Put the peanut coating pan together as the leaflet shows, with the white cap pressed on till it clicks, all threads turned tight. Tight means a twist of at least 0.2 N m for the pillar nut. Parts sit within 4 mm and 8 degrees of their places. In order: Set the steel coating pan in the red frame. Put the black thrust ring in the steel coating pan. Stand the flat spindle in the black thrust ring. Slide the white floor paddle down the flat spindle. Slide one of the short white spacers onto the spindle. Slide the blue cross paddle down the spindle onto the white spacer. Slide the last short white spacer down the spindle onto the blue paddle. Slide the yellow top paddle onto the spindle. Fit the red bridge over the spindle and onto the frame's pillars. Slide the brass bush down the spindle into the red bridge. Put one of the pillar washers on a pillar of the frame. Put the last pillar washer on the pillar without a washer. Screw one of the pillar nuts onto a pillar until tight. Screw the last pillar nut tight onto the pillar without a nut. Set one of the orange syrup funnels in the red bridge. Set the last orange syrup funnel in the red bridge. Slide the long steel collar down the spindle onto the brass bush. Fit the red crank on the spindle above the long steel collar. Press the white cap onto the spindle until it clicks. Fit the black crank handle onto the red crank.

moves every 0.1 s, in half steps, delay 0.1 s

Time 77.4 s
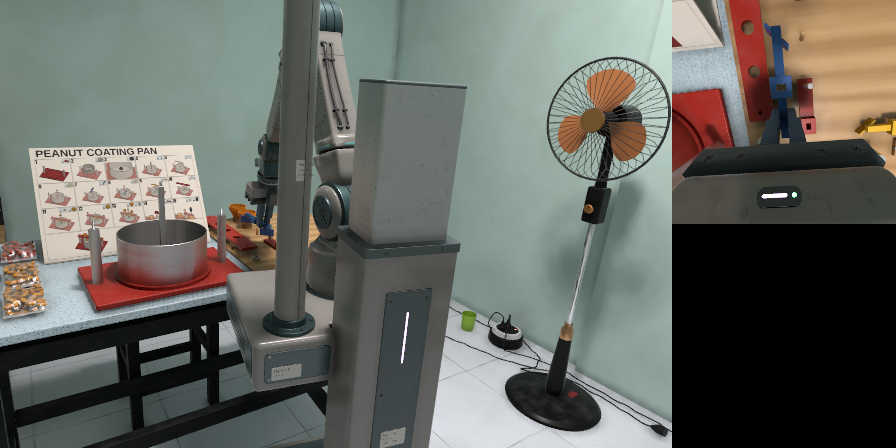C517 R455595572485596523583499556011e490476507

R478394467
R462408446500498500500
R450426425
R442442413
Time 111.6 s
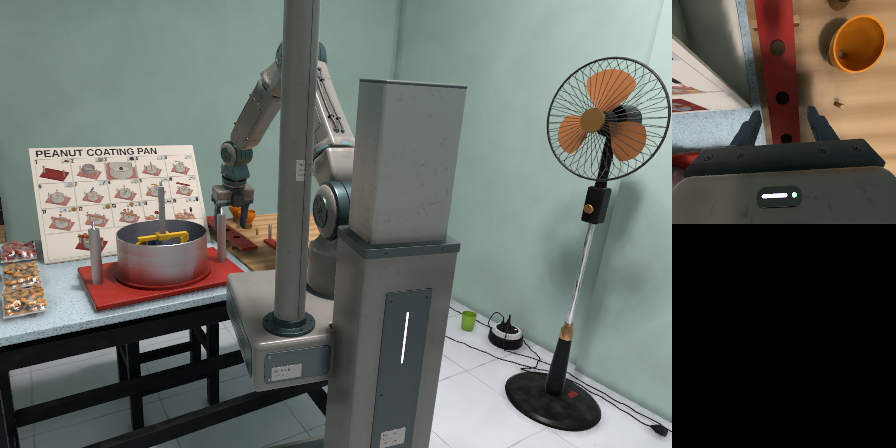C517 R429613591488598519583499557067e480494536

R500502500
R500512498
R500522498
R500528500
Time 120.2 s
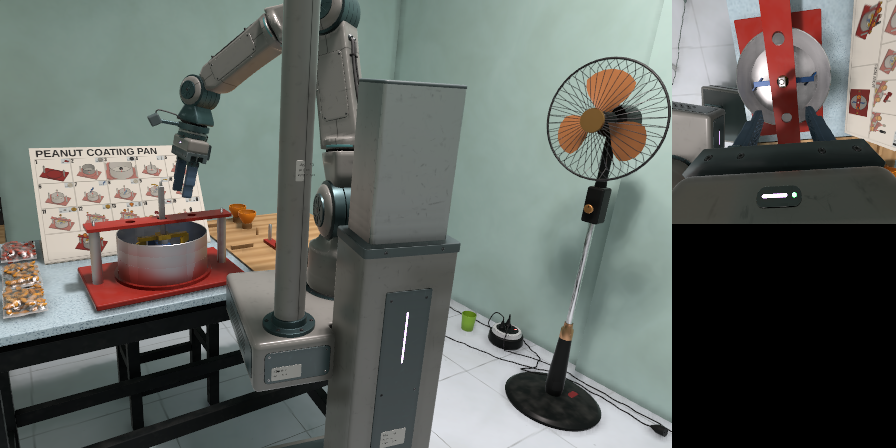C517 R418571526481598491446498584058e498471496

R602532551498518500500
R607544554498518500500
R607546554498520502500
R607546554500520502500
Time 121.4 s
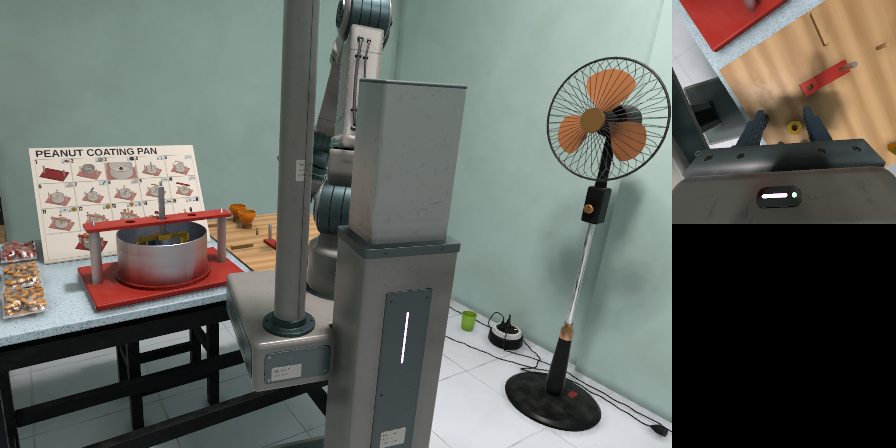C517 R486600561475597498485498599054e515474510

R552576527500510500500
R525566514
R509546505
R500524500
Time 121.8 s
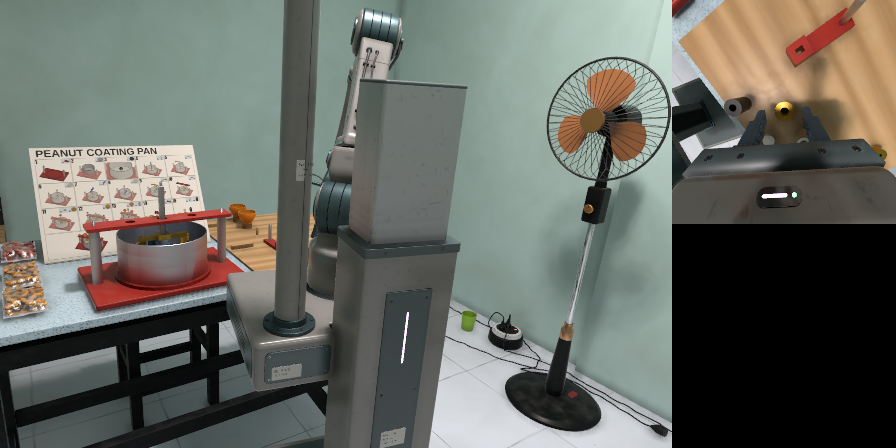C517 R494614565474597499490499599052e521481523

hold
hold
hold
hold
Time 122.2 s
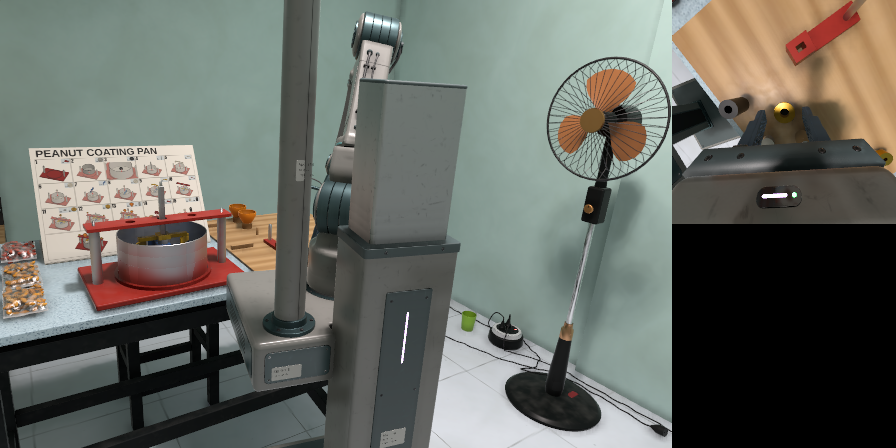C517 R493615565475597499490498599052e521482524

R500508500
R500518500
R500522500
R500520500
R500512500
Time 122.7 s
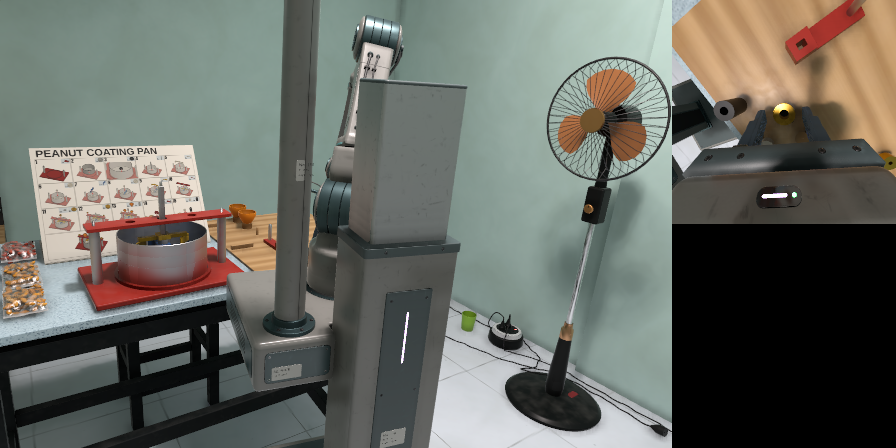C517 R493618565475597499490498599052e522484528

hold
hold
R500500500500502500460
R500500500500502500460
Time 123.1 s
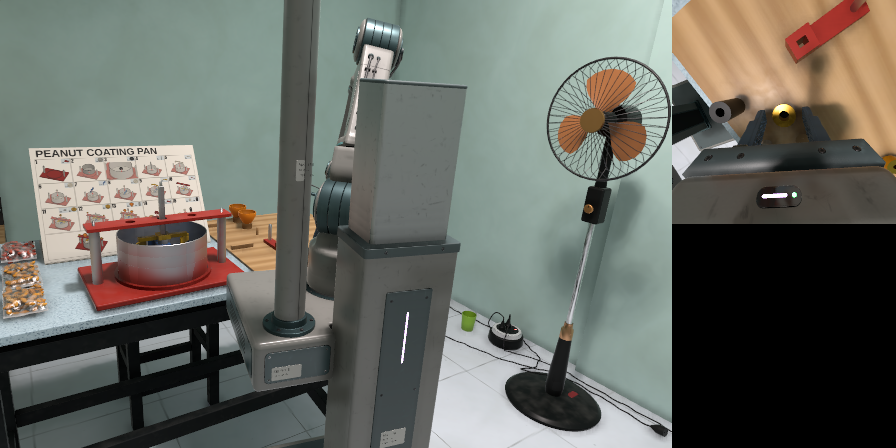C517 R493619565475597499491498600031e522484528

R500500500500500500460
R500500500500500500490
R500500500500500500490
R500500500500500500490
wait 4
R500482500
R498462498
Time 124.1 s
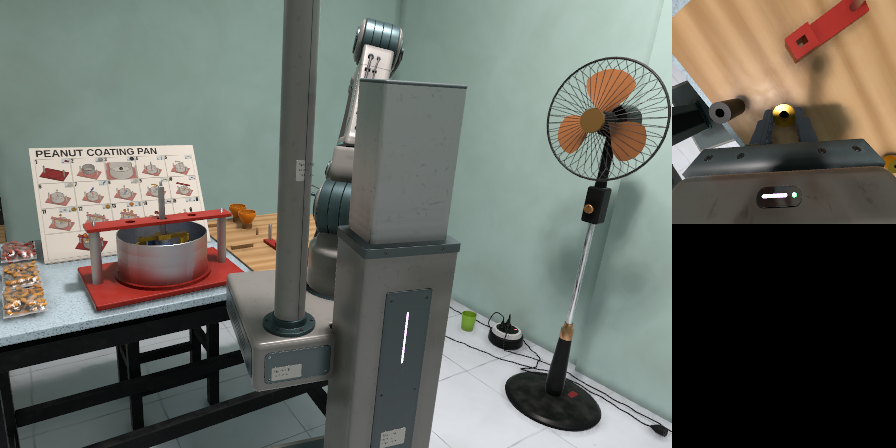C517 R493618566475597499490498600031e522483527

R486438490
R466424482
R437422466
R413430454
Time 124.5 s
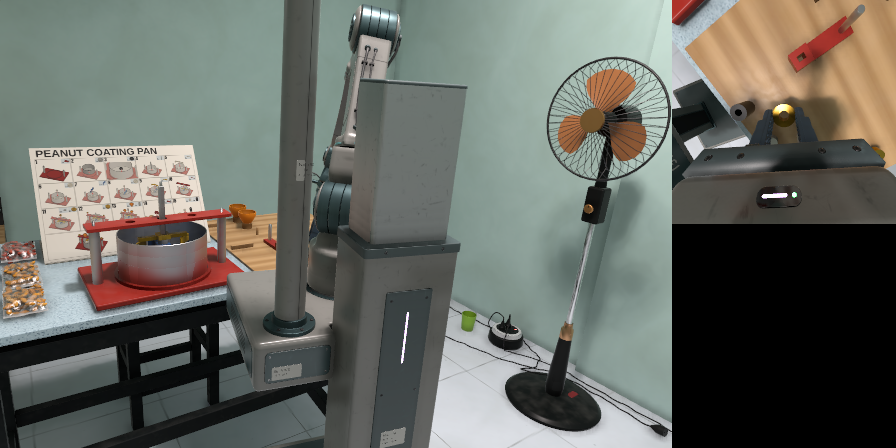C517 R488605563475597500491498600031e515475512

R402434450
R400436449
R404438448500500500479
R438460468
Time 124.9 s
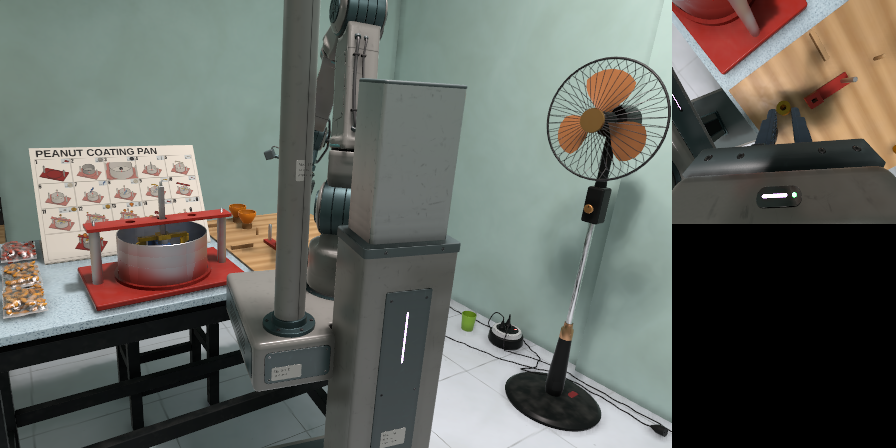C517 R467591552475597500491498600017e507470494

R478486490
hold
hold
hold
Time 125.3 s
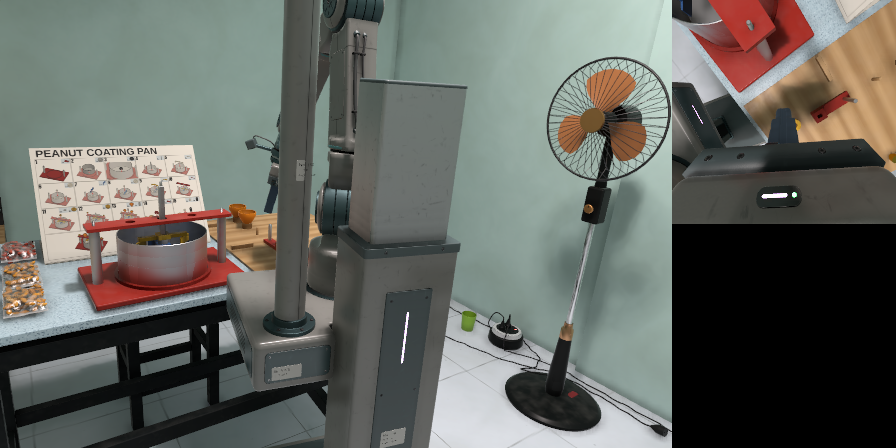C517 R462587549475597500491498600000e506470492

R509514505500500500510
R517532507500500500526
R533558513
R544578519500500500518
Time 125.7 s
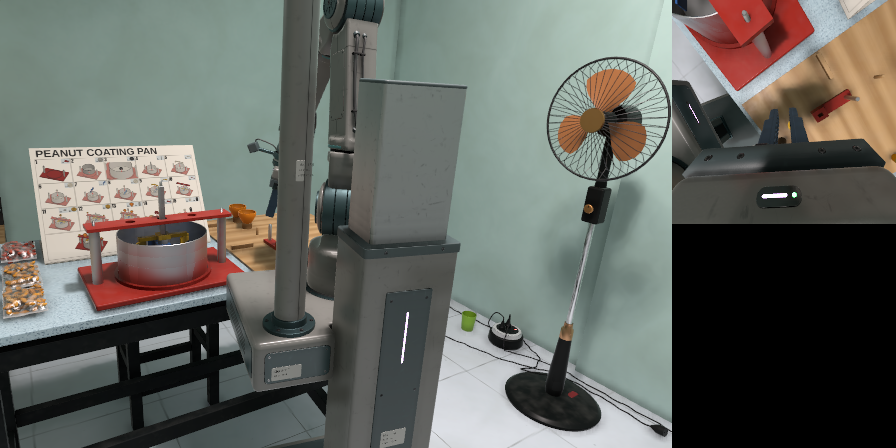C517 R464592550475597500491498600026e507471499

R551588522
R549586522500500500507
R537566516
R526544510
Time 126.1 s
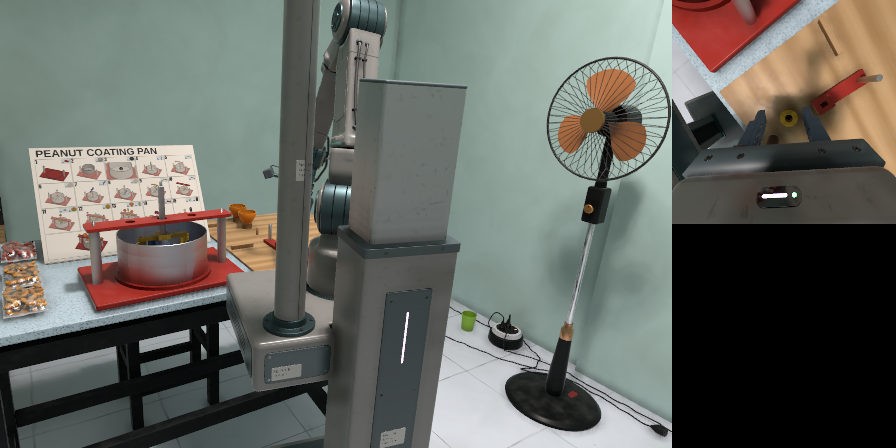C517 R475610554475597499490499600052e512478519

R513520504502500500500
hold
hold
hold
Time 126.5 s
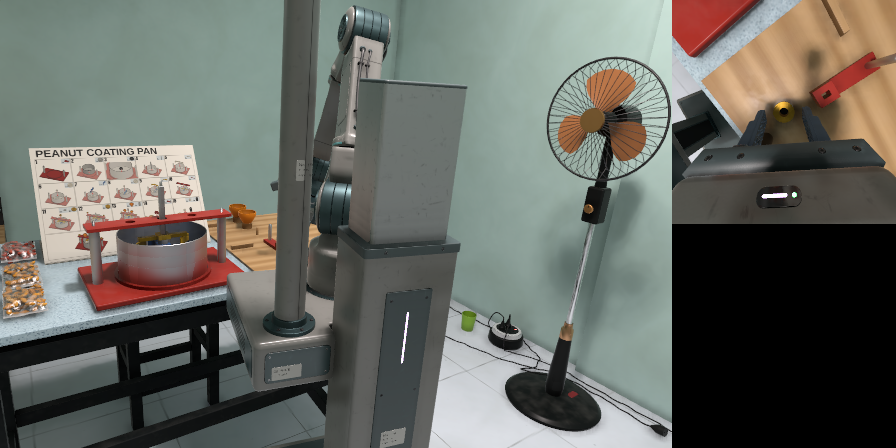C517 R477614555475597500490498600052e514479521

R500510500
R498518498
R498522498
R500520500
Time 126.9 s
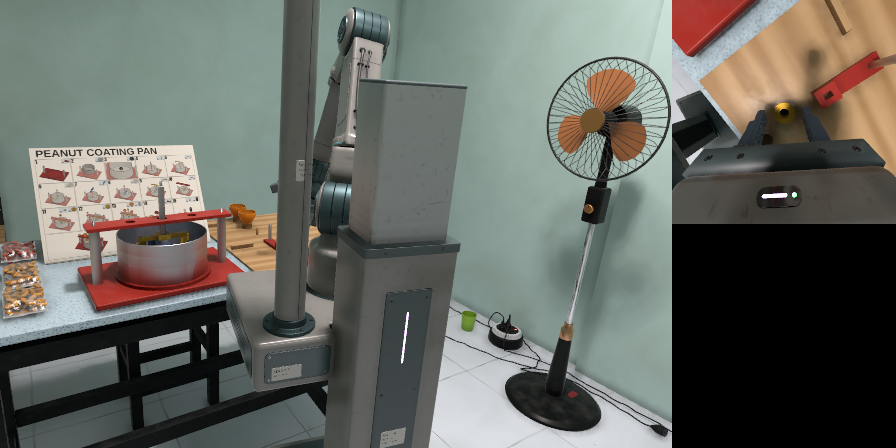C517 R477617555475597500490498600052e514481525

R500514500
hold
hold
R502500500500500500460
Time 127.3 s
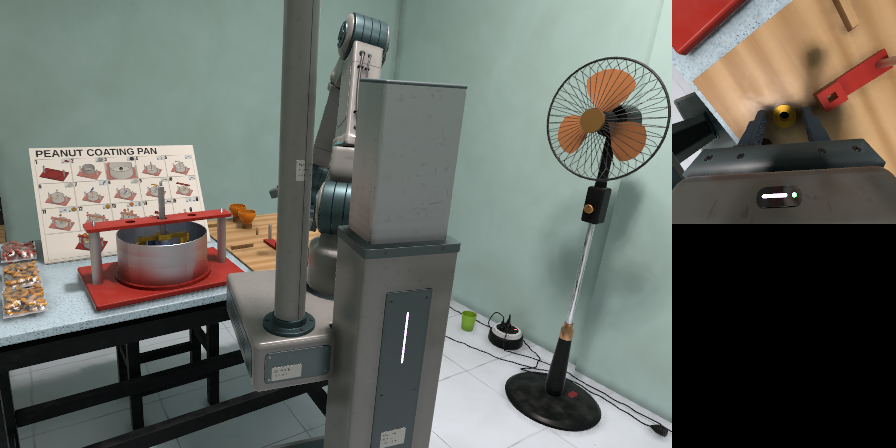C517 R477619555475597500490498600052e514482527

R502500502500500500460
R500500500500500500462
hold
hold
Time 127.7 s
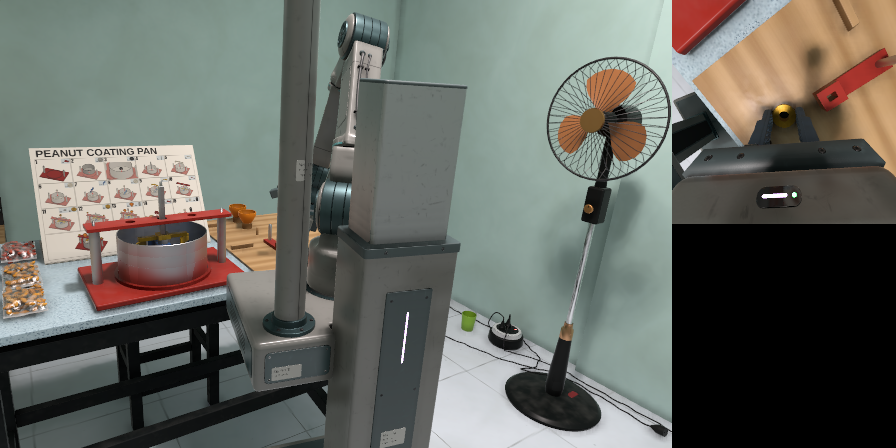C517 R477619555475597500490498600033e514482527

hold
R500484500
R500464500
R500438500
R498418500
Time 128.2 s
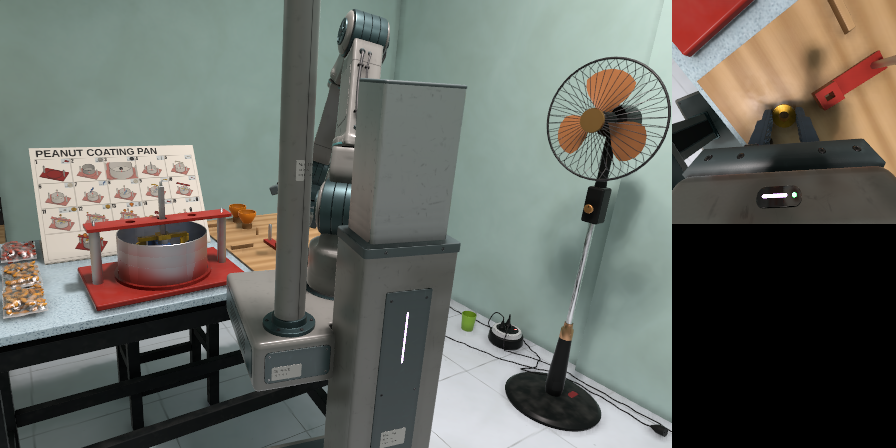C517 R477614555475597500491498600033e513478519

R487400494
R471394485
R444408471
R420426461
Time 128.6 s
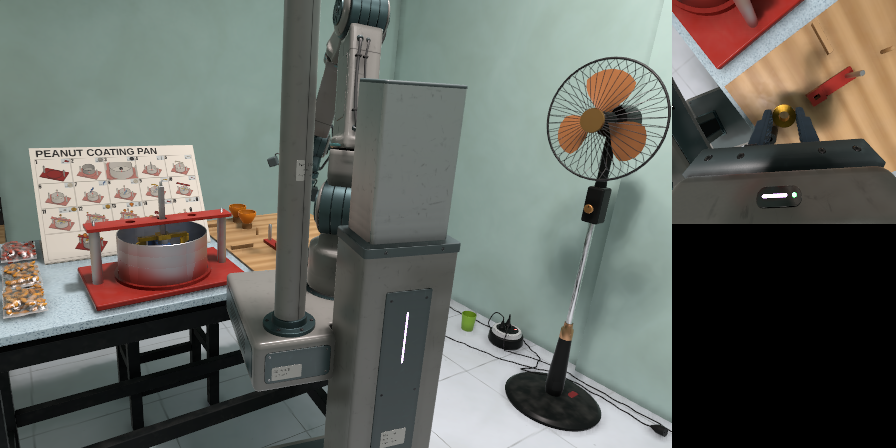C517 R470591552475597500491497600033e508470496

R407438455
R404442452
R406444452
R405442454
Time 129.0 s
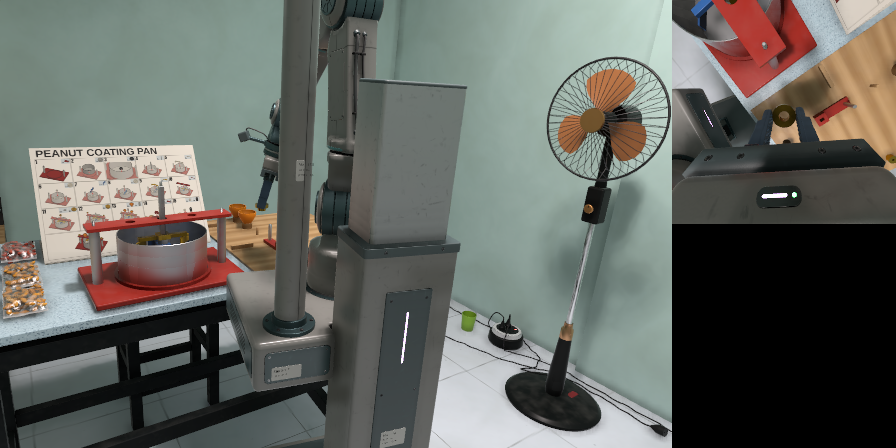C517 R453579543475597500490498600033e504469482

R405442454
R404442452
R404444452
R405444454
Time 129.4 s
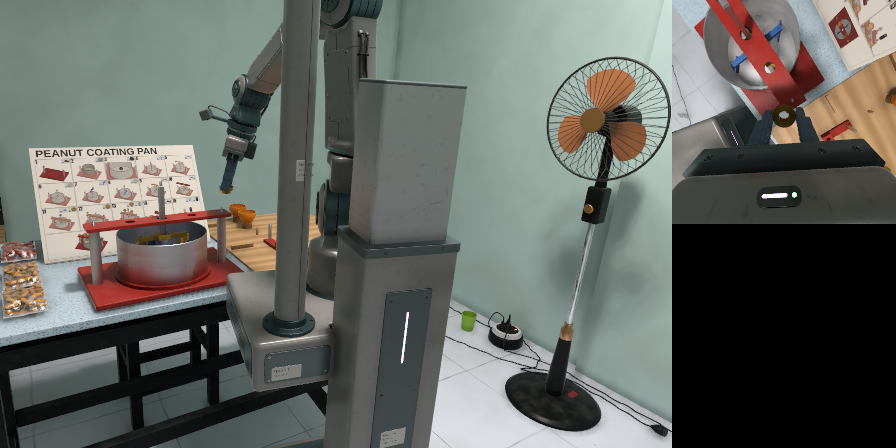C517 R432567532474597500490498600033e503469478

R407444453
R407444453
R413456456
R427472464
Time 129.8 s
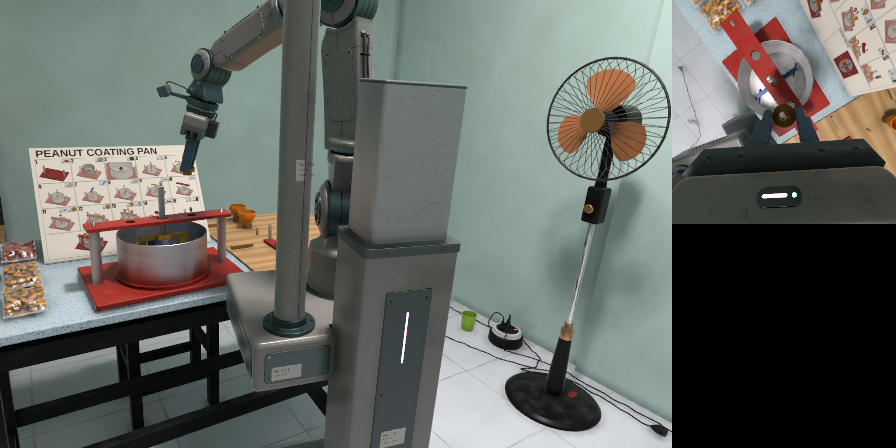C517 R412555521474597500490498600033e501469485

R453498478
R480520489
R495520497
hold
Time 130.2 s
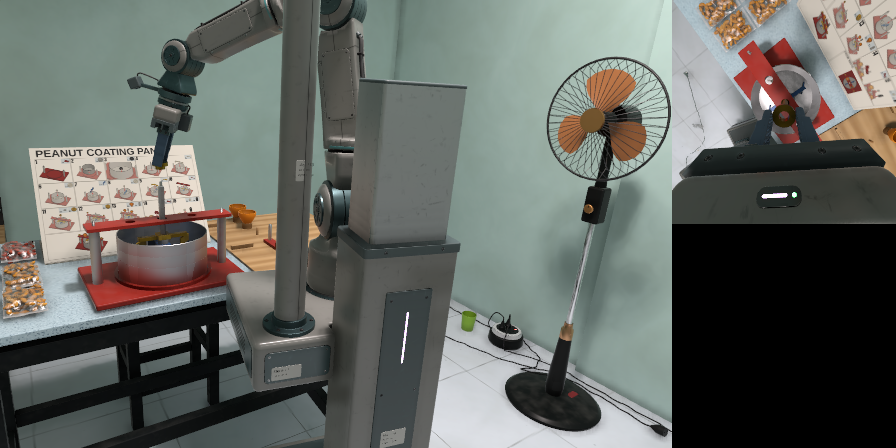C517 R404556517474596499490498600033e498470491

hold
hold
hold
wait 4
R500510502
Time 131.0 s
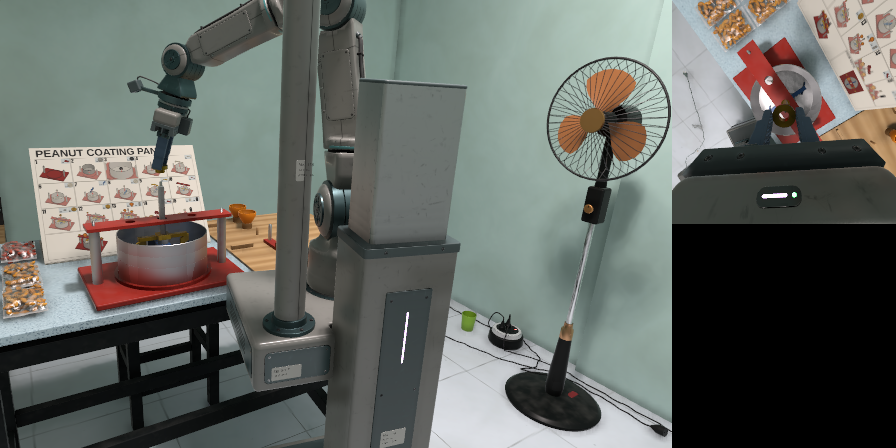C517 R404556517473596499490498600033e498470491

R500522502
R498528502
R498524502
R500520502
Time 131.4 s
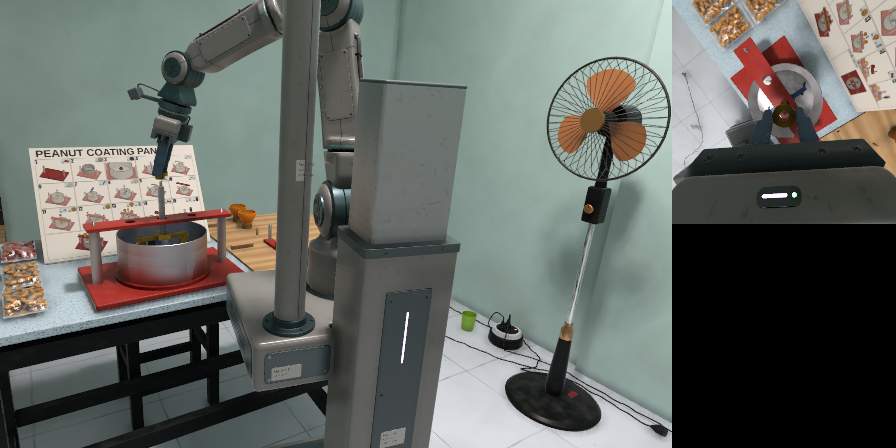C517 R403561517474596499490498600033e497471494

R502514502
R500510500
R500510500
R500512500
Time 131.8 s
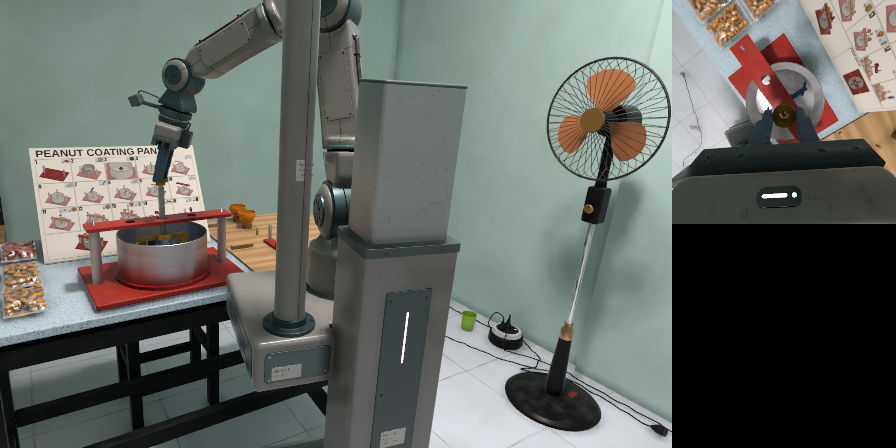C517 R403564518473596499490498600033e496471495

R500510500
R502506500
hold
hold
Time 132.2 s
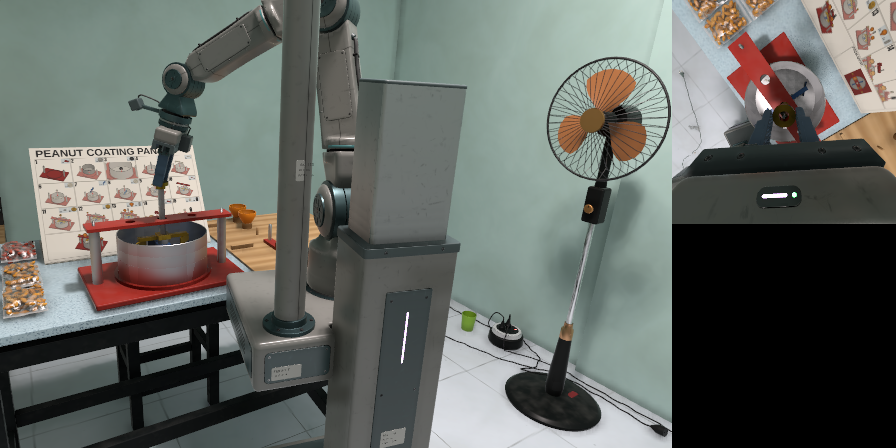C517 R404565518473596499490498600033e496472496

hold
R500514500
R500532500e492506526
R500552500
R500562500
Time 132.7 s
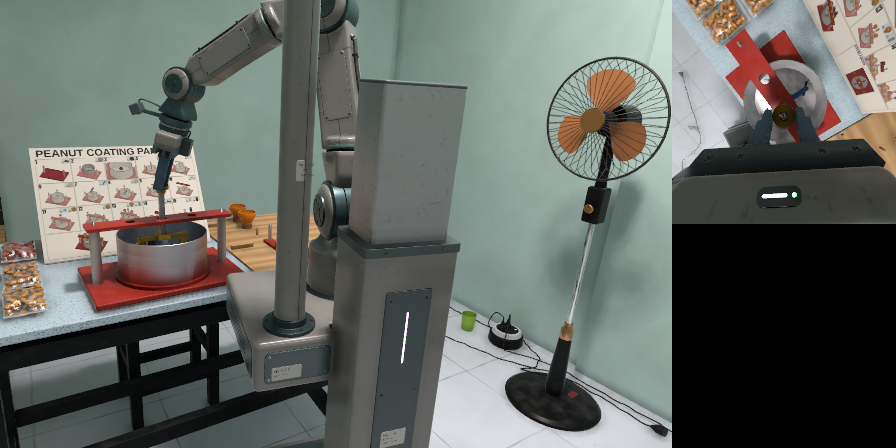C517 R403570518474596499491498600033e494473500

R500554498
R500540500
R502524500
R502516500
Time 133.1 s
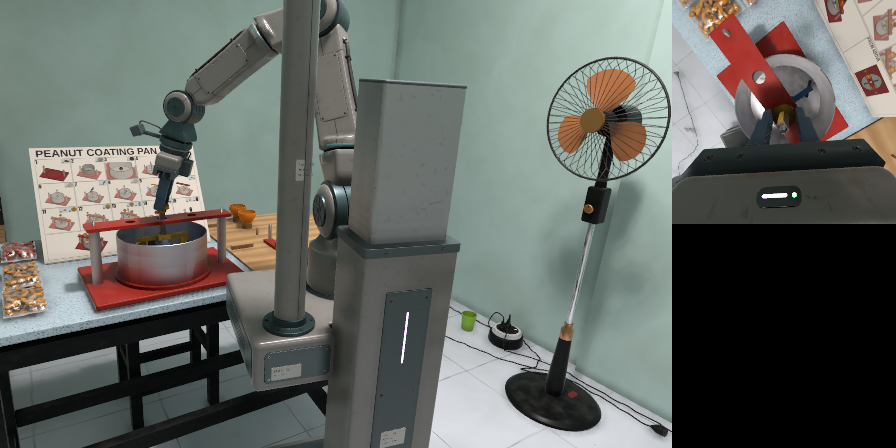C517 R403581517473596499490499600033e490475505

R500510500
R500508500
R500508500
R500508500
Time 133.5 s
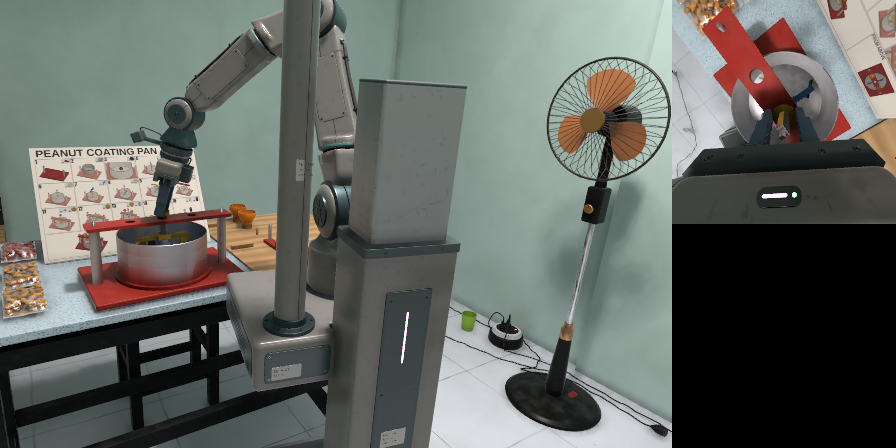C517 R403583518473596499491498600033e489475506

R500506500
hold
hold
hold
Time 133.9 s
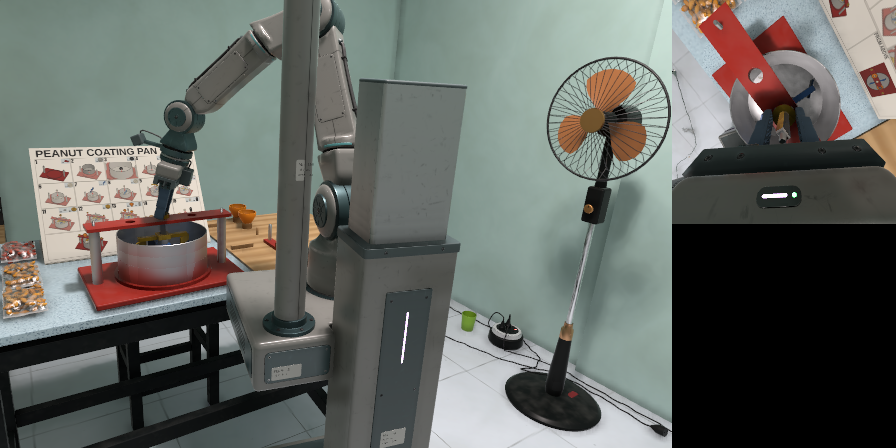C517 R403584517473596499490498600033e489476507

R500504500
R500506500
hold
R502502500
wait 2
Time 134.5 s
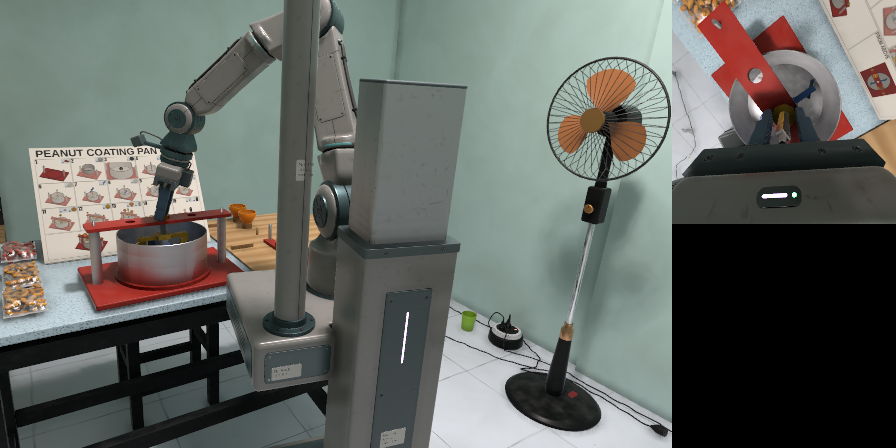C517 R403585517473596499490498600033e489476507

R502502500500500500514
hold
hold
R500500500
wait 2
R506486499
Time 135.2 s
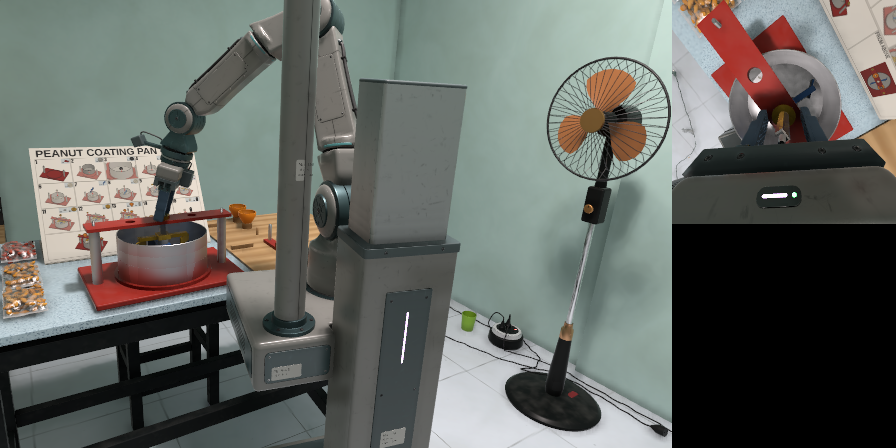C517 R403585517473596499490498600047e489476507

R510466500
R514436502
R514412502
R511392502
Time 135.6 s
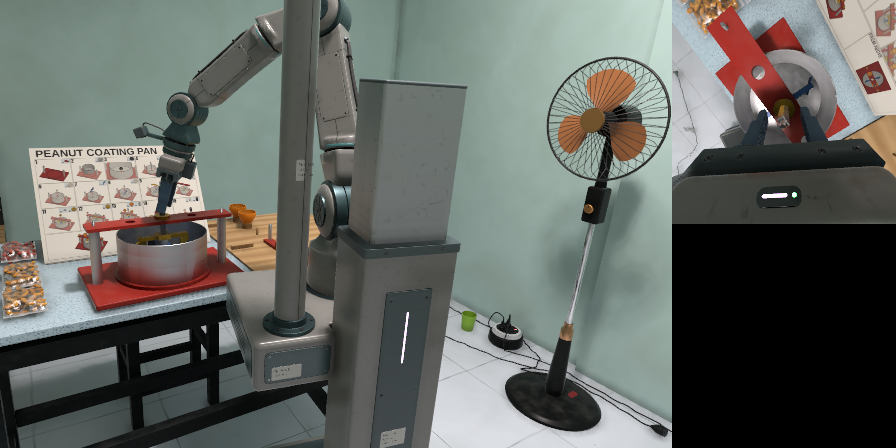C517 R406575518473596499491498600047e496472498

R511388506500504498500
R537416528499512496500
R568454551499520494496
R587500566499524494500
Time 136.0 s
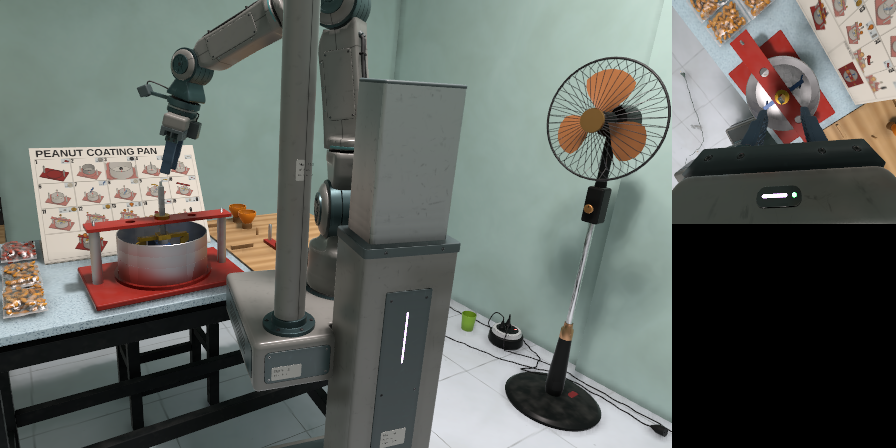C517 R412556522475597501496498600047e501469482

R592534571499526492500
R596548572499528492500
R598550570499528492496
R597550568501528492500
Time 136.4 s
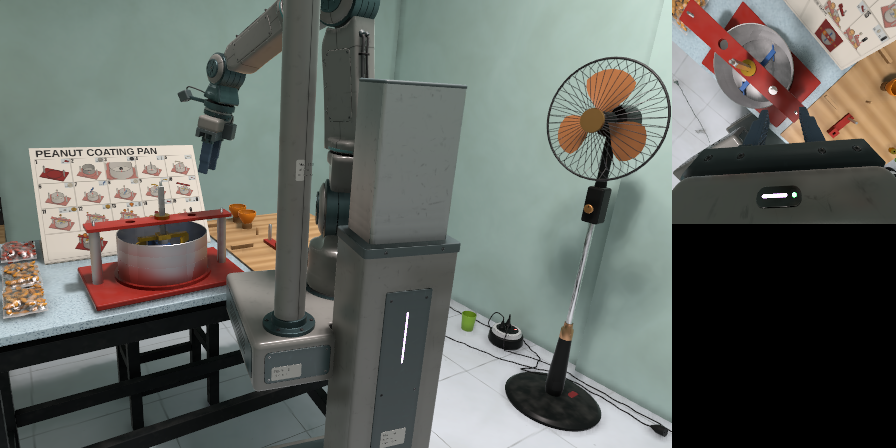C517 R432562537480598504516499599039e503469481

R597550566499528492500
R599548564499528494500
R600548562499528494497
R599550558499528492500
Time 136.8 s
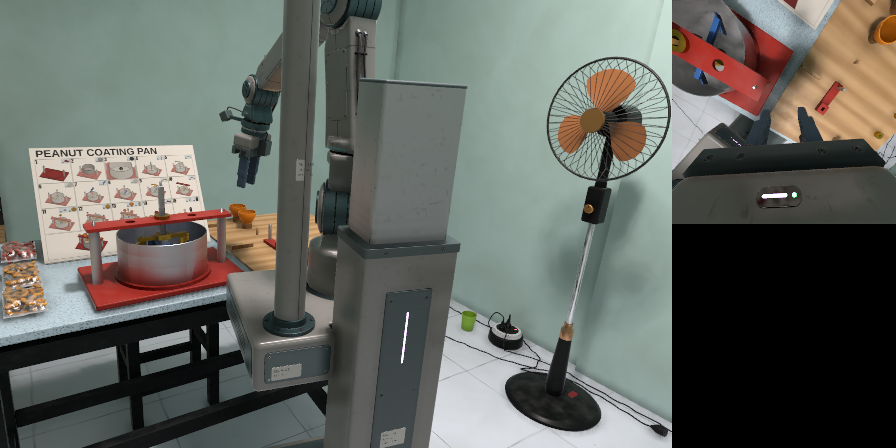C517 R453573551486599507536499593036e505469487

R601550555497528492500
R603548553497528492500
R606548550497528494496
R606550548497528494500
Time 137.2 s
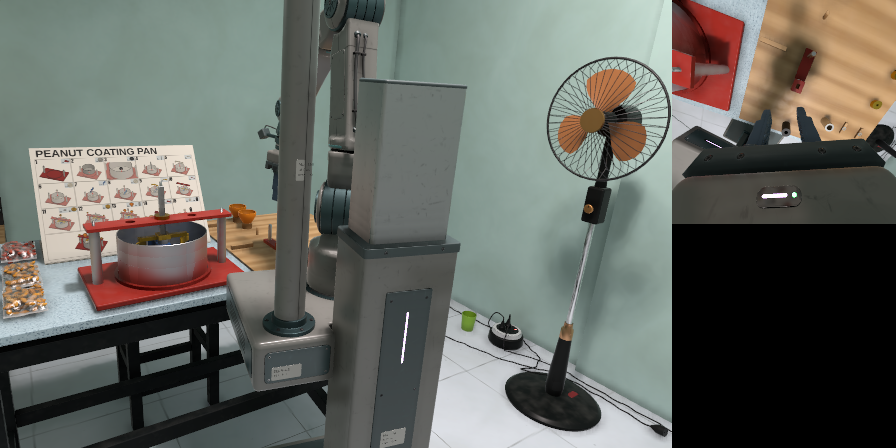C517 R475584564492599506554499584032e509471499

R608550546497528492500e537518559
R607548544497528492500e539520560
R607548544497528494496
R603552543495528495500
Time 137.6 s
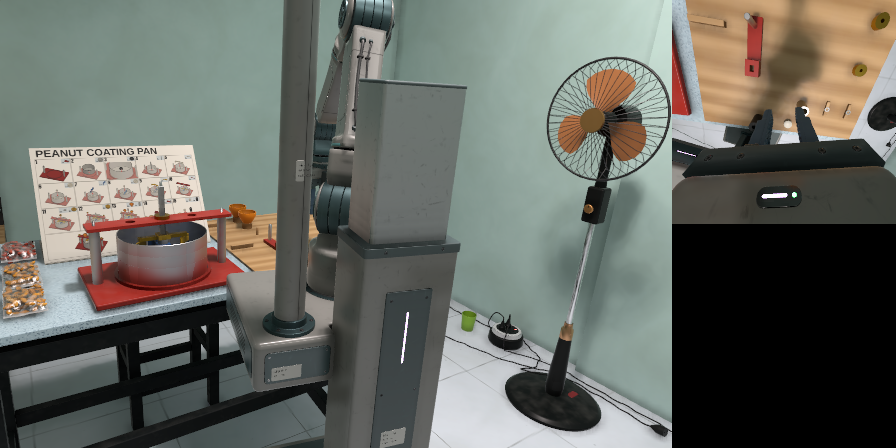C517 R501596575498600504573499569028e516475512

R598558540495526495500
R576568529497518496500
R548576520500512498500
R522564510500506498500
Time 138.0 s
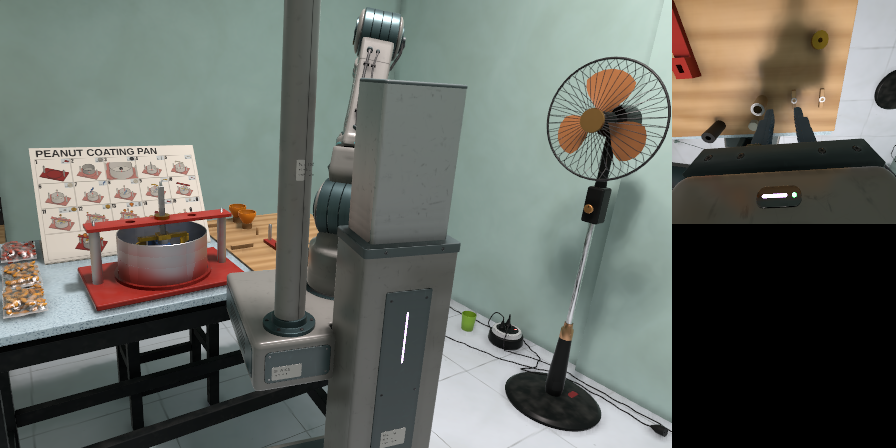C517 R517608581500600501581499558028e523483526

R509544505
R502522500
hold
R498500500
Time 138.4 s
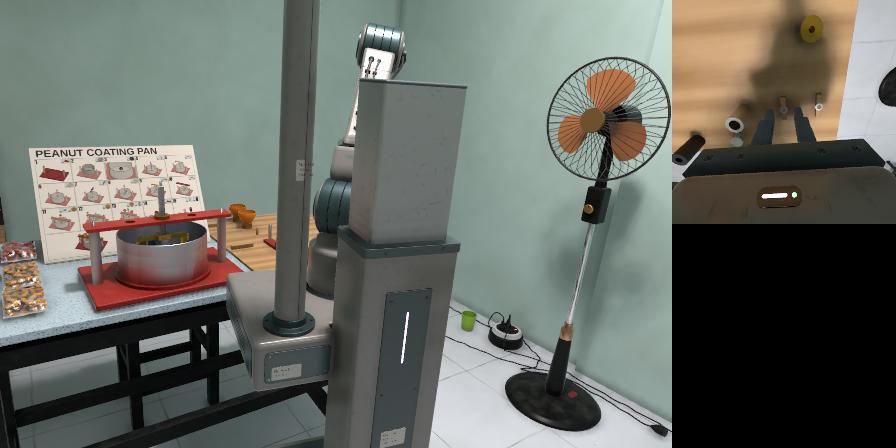C517 R519616582501600501582499557028e524486531

hold
hold
hold
R500508500
R500516500
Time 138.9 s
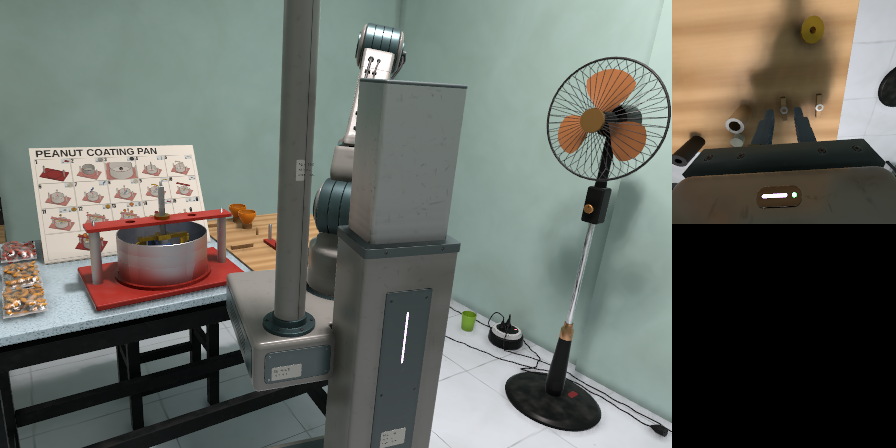C517 R519617582501600501582499557028e524486531

R500518500500502500500
R500516500
hold
hold
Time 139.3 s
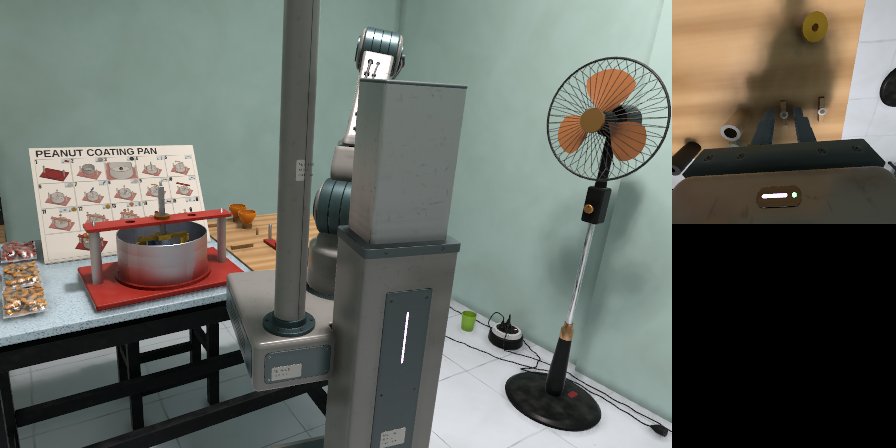C517 R519620582501600501583499556028e524488534

R500500500
R500500500500500500472
hold
hold
